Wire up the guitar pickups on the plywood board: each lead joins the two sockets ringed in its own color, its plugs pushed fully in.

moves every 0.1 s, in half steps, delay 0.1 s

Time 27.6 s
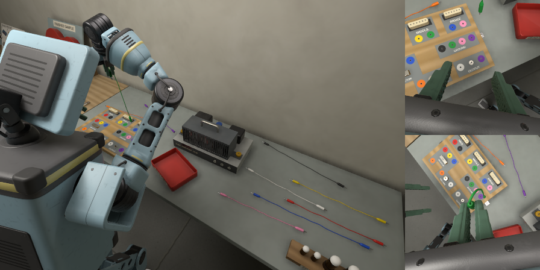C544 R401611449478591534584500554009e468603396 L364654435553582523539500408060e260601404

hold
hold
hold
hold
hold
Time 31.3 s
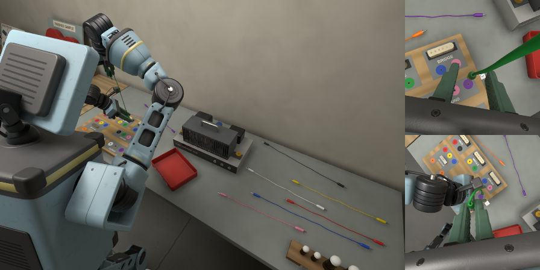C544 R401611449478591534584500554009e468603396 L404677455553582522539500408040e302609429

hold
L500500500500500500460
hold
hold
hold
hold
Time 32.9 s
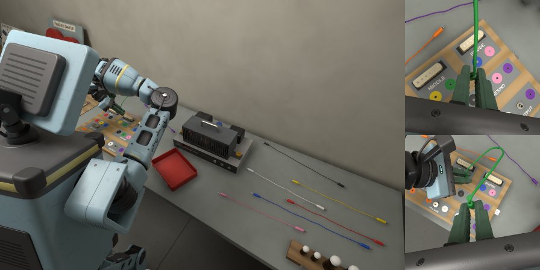C544 R391646456498588547599496511009e462617403 L387687477557582503507499400009e293630431

R472612520513534505500e463552516 L479562528503512500500
R480606516510526505500 L493558510
R485600511508518503500 L497550503
R490592507507512502500 L500532500500502500500
R496586504503508500500e487544501 L501514501
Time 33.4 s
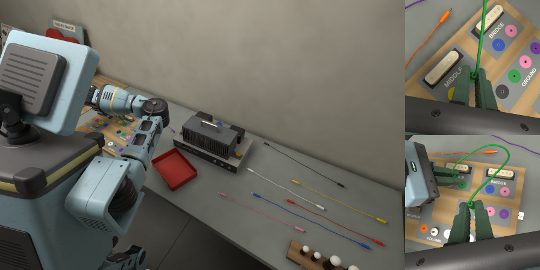C544 R385676461510583555598499482009e453631406 L381701484557582498497500400009e296641431

R500584503e493540498
R499580501e494542497
R500574500e497540497
R500560500e497530497
R500538500
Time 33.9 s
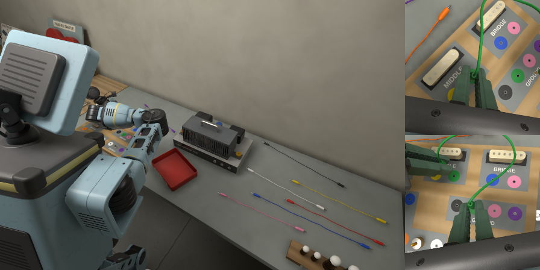C544 R384698462512582556598500479009e450643406 L382703484557582497496500400009e296642431

R500514500
R500504500
hold
hold
hold
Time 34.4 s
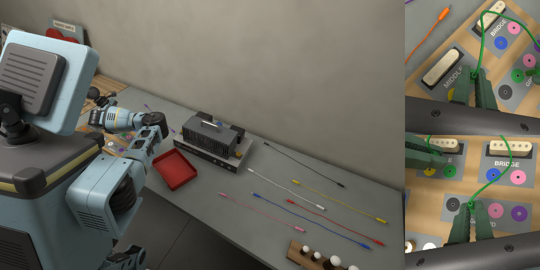C544 R384703462512582556598500479009e450645406 L382703484557582497496500400009e296642431

hold
R501498499
hold
hold
hold
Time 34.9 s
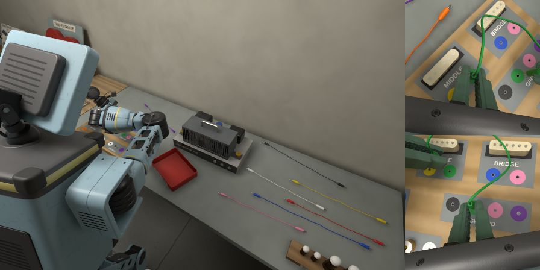C544 R384703461512582556598500479009e450645406 L382703484557582497496500400009e296642431

R499504501 L502502496
R497508503 L503506494
R497514503499500501500 L503510494501500501500
R497516503 L503512494
R499514501 L503514497
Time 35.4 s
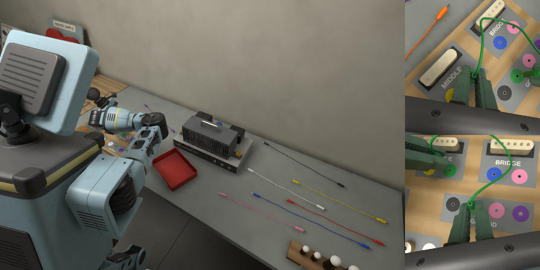C544 R384704462512582556598500479009e449646406 L382704483557582498496500400009e296643431

R500512500 L501514499499500501500e507498502
R500512500 L500512500
R500512500 L500510500
R500508500
hold
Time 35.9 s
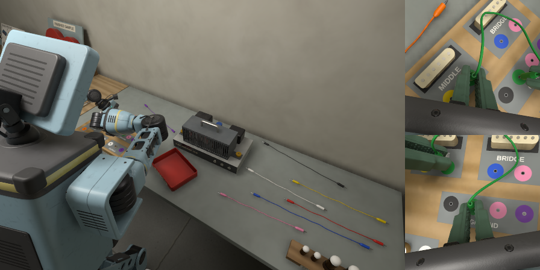C544 R384707462512582556598500479009e449648405 L383707483557582498496500400009e297643432

hold
R500508500 L497510500
R500516500 L497518500
R499520499 L496522498
R499520499 L494524500
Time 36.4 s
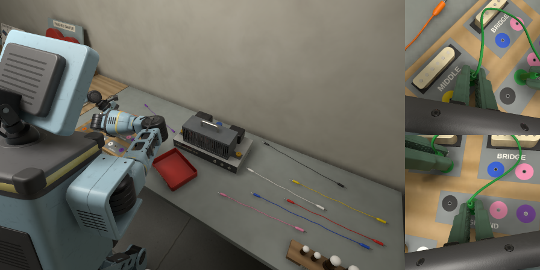C544 R384709462512582556598500479009e449649405 L383709483557582498496500400009e298644431

R499524499 L494528500
R500524497 L494530500
R500528497 L494530500
R500530497 L494530500498500504500
hold
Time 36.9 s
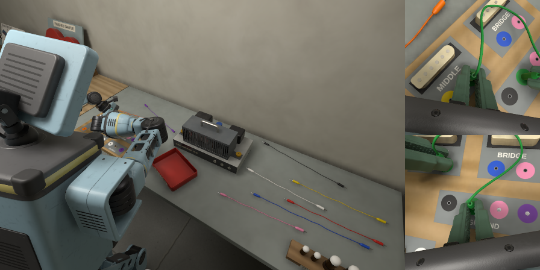C544 R383710462512580558598500479009e448650405 L383710483558581498496501400009e298646431

R500528497
hold
hold
R500514500 L497518500
R500504500 L500506500
R500502500 L500502500
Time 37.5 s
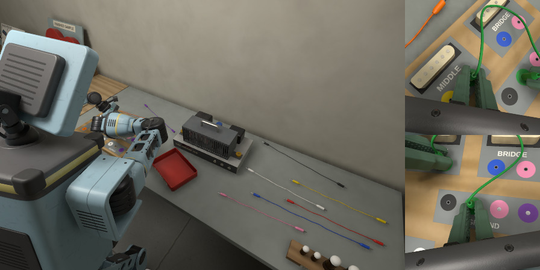C544 R383711462512581557598500479009e448651405 L383710483558581498496500400009e297646431

R499502499496500501512e499492501 L500502500500500503512
hold
hold
hold
R500498500
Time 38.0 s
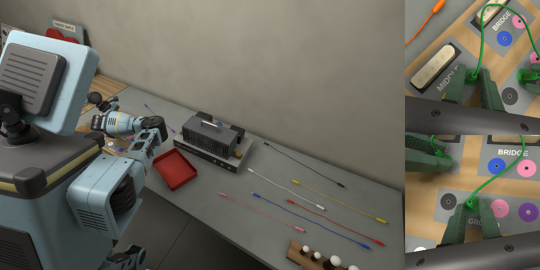C544 R383711462512582556598500479021e448650405 L383710483557582498496500400021e297645431

R500490494 L497498500
R498480486 L494494500
R495466477 L492490500
R495450472 L492488500
R495430469e510460505 L489484500
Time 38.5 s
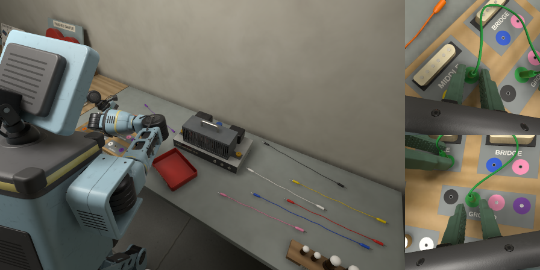C544 R383705458511582555598500479021e449648406 L381708483557582498496500400021e296644431

R498414466500502500539e513452505 L489482500
R521406464500506508500e538456497 L487480498
R548410464499512520500e573468487 L485476498
R582426468497520532500e609484470 L484466501
R603446470496526539500e631504452 L486464499
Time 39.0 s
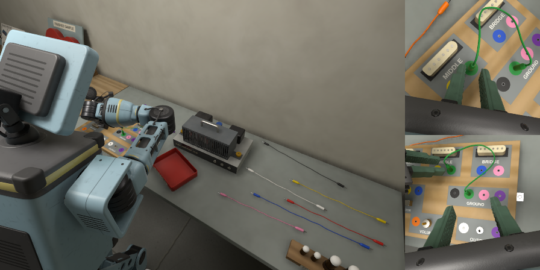C544 R389681449506583555596510473059e459637405 L378702483557582498496500400021e293641431

R614452473496528542500e637510436 L486456499
R614456473494528544500e629512424 L485454498
R613454472491528544500e622510411 L483452494
R613454472490528542500e611508402 L482454489500496500539
R614454470487528542500e600504393 L482456478500492500500e466466487
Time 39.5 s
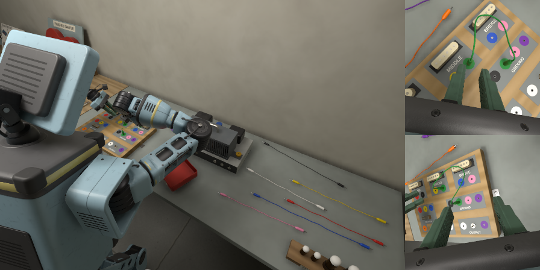C544 R416669442488585551577540451060e493639387 L374691483557582498496500400021e288635429

R614456470486528543500e588502386 L480462467499490501500
R614460470484530542500e575498381 L479468457499488501500
R614470470484528542500e561498381 L481480450499486501500
R617480470480528543500e550496380 L484484447500484500500
R620490470477528543500e538494383 L484488444500484500500
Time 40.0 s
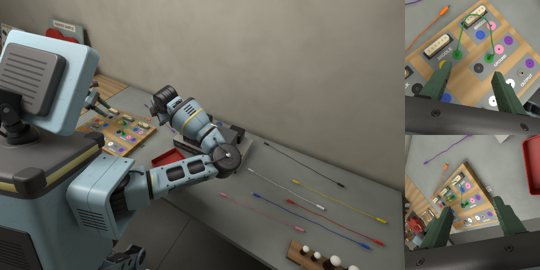C544 R450658433465582546537557427060e515639356 L368681472556583505508500400060e276627424

R621494469477528543500 L484484444500484500500
R619506469476526542500 L482490443499484499500
R618512472474526543500 L484488444499484499500
R618516472473526541500 L484488444500484500500
R618516472472524540500 L484488447500484500500
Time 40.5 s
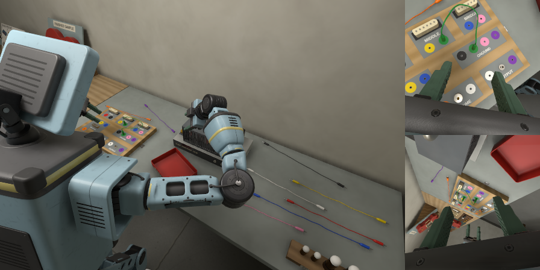C544 R483658424445573541493545411060e522637329 L363677457555583514524501403060e264623416

R618518472469522540500 L483488450499484499500e471488472
R618518472469522540500 L486490456499486499500
R614518473469520537500 L489492461499488499500
R597516475472516532500 L491494467499490499500
R574512483476510525500 L492494474499492499500
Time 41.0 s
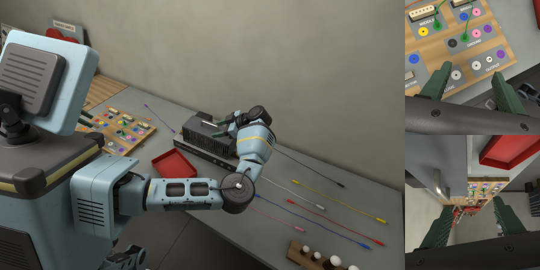C544 R515663416429560535463511408060e522638326 L359674445553582521537500407060e257621409

R540508493485506514500 L496496484
R510504499 L499500496500500500500
hold
hold
L500500500
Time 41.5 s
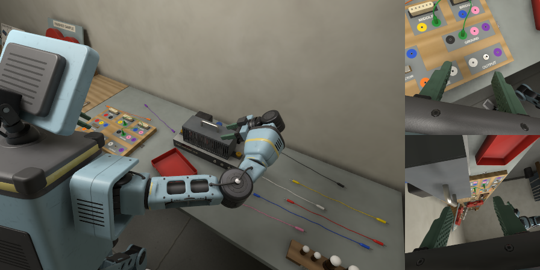C544 R522664414425557533459500409060e521640331 L358674442553582522539500408060e255621407

hold
B500499500
B500496499
B499491497
B499487495
B499482493
B499478492
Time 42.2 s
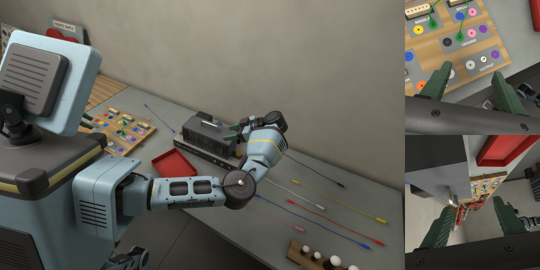C544 R525664412425557534459500409060e524640329 L362674441553582522538500408060e259621407

B498475491
B498472490
B497469489
B497466488
B497464487
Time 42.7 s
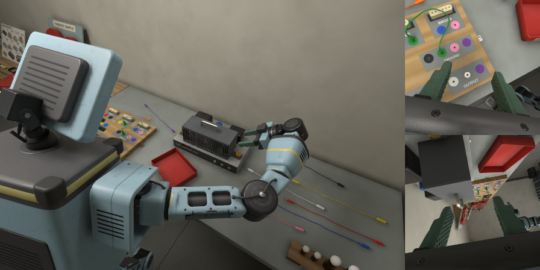C544 R540664404426557536456500410060e538640320 L378674438554582520535500406060e275621407

B497463487
B497463487
B497462487
B498462486
B498463487
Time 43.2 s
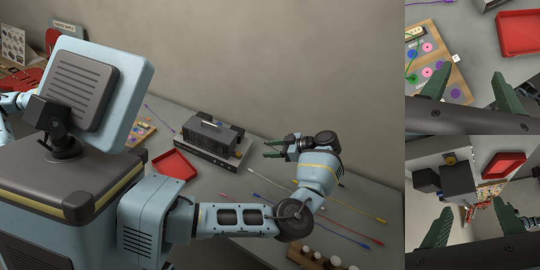C544 R564664388428557540451500413060e556640305 L405674431555582517530500405060e298621406

B497465487
B497467488
B498469489
B498472490
B498476492
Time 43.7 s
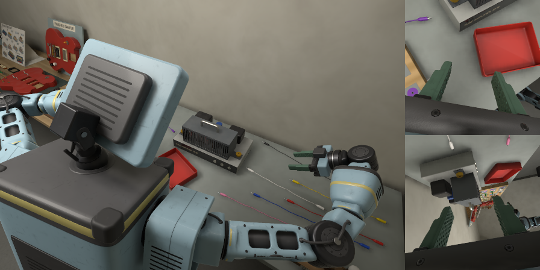C544 R585664374430557543447500415060e573640292 L427674424556582515526500403060e320621404

B498480493
B499483494
B499487495
B500492497
hold
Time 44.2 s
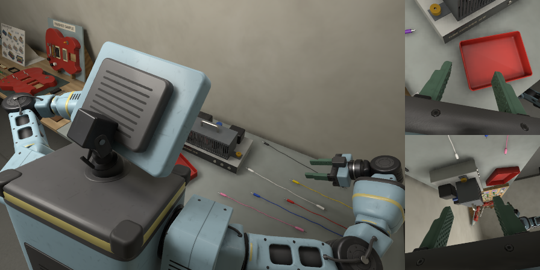C544 R597664365431557545445500417060e582640283 L440674419556582513523500403060e332621402

hold
hold
hold
hold
R503530500
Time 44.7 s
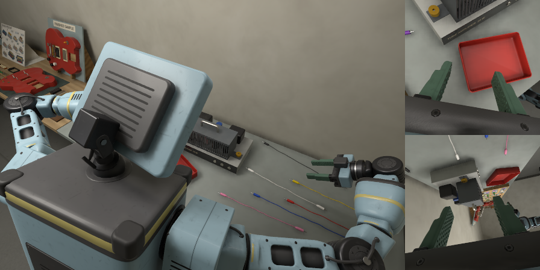C544 R597664365431557545445500417060e583640283 L441674420556582513523500403060e333621403

R501562501
R500590503
R503602503
R503606503
R501604501
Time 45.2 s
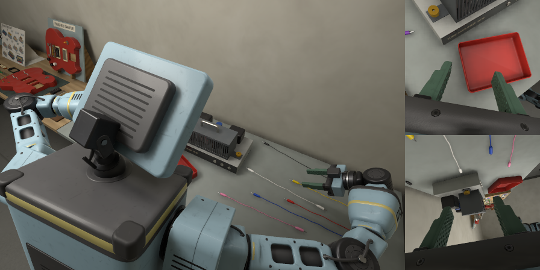C544 R597678365431557545445500417060e582644284 L441674419556582513523500403060e333621403

R501598501
R501592501
R499576501
R499558501
R501532501
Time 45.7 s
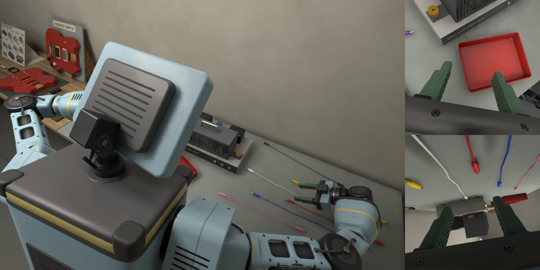C544 R597707365431557545445500416060e581654289 L441674419556582513523500403060e333621402

hold
hold
hold
R496506496500500500462
R492514491
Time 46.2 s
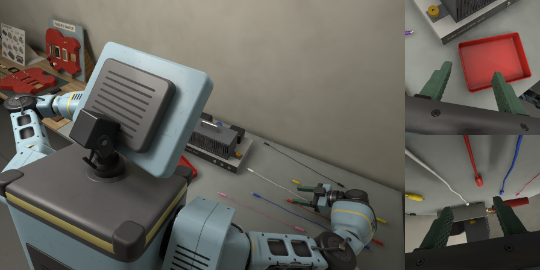C544 R597711365431557545445500416060e580656291 L441674419556582513523500403060e333621402

R491522487e499496484
R489526485
R489526491
R489524500
R493520504
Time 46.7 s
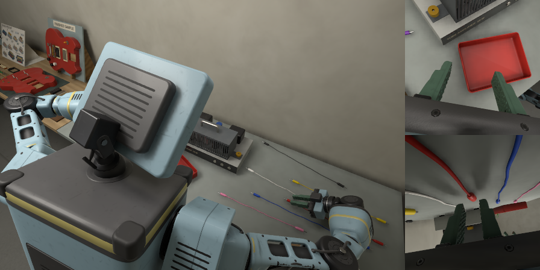C544 R594717362431557545445500416022e580657288 L441674419556582513523500403060e333621402

R496520501
R497512500
hold
R499504499500500500478
hold
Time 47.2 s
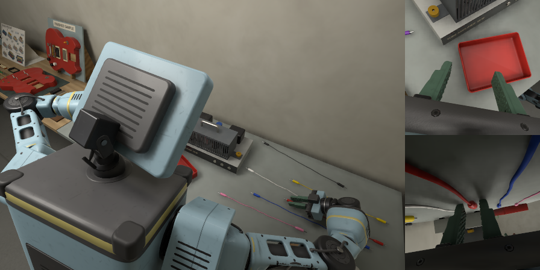C544 R594720362431557545445500416020e580658289 L441674419556582513523500403060e333621402

hold
hold
hold
hold
R500484500 L501494499
R497462500501498499500 L501490499
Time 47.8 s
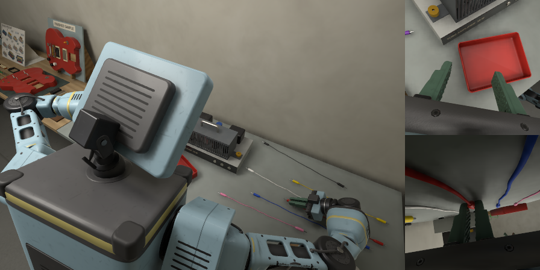C544 R593719362431557545445500416009e580658288 L441674419556582513523500403060e333621403

R491430503509492492500 L500486497
R480410508518486481500 L500486497
R467394514527476467500 L502486496
R456388517534466460500 L502486496
R453384519537462455500 L502482496
